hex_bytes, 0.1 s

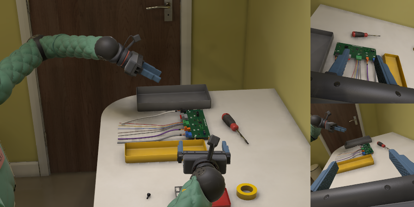R 117 755 1250, 3 7 100, 100 1 -3, 110. L -8 748 1737, 86 51 -5, -3 -5 -100, 54. Camera 956, -1 44 90, 100 2 0

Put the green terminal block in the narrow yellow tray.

80080080180080080000077581B8C082F7E17F18DC
